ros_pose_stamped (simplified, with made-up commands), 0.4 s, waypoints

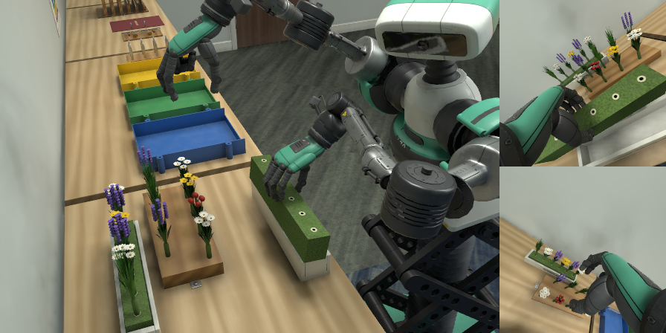R 609 25 445, 0 0 -100, 100 0 0, 62, tips 15 8 124, 24 85 126, 6 85 125, -10 40 66, -22 39 60. L 430 24 177, 13 0 -99, -99 -10 -13, 46, tips 15 -16 124, 21 -77 125, 4 -77 125, -12 -77 122, -28 -74 109. Base. Camera 679 899 807, -16 -83 -53, -97 22 -5
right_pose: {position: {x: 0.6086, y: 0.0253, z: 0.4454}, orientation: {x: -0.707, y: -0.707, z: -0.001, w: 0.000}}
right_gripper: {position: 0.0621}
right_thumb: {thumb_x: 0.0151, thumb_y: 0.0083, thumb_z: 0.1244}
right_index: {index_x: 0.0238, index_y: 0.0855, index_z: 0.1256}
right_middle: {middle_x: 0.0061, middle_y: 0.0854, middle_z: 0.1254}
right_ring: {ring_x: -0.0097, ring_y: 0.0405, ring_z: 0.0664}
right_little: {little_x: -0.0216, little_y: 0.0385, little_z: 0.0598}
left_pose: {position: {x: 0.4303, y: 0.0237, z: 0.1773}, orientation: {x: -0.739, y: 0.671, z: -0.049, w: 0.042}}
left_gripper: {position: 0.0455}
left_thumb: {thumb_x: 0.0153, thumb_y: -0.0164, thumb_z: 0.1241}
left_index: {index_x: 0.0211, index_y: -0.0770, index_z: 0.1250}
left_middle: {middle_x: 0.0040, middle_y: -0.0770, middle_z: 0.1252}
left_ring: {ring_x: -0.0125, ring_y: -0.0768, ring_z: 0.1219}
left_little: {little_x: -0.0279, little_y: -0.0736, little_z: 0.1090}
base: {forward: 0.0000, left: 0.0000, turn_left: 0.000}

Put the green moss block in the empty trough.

right_thumb: {thumb_x: 0.0153, thumb_y: 0.0080, thumb_z: 0.1244}
right_index: {index_x: 0.0238, index_y: 0.0851, index_z: 0.1256}
right_middle: {middle_x: 0.0059, middle_y: 0.0856, middle_z: 0.1253}
right_ring: {ring_x: -0.0098, ring_y: 0.0406, ring_z: 0.0662}
right_little: {little_x: -0.0214, little_y: 0.0384, little_z: 0.0598}
left_pose: {position: {x: 0.4031, y: -0.0439, z: 0.1551}, orientation: {x: -0.733, y: 0.675, z: -0.066, w: 0.053}}
left_gripper: {position: 0.0306}
left_thumb: {thumb_x: 0.0153, thumb_y: -0.0298, thumb_z: 0.1222}
left_index: {index_x: 0.0210, index_y: -0.0701, index_z: 0.1242}
left_middle: {middle_x: 0.0041, middle_y: -0.0724, middle_z: 0.1242}
left_ring: {ring_x: -0.0123, ring_y: -0.0758, ring_z: 0.1216}
left_little: {little_x: -0.0279, little_y: -0.0734, little_z: 0.1089}
base: {forward: 0.0000, left: -0.0001, turn_left: 0.000}
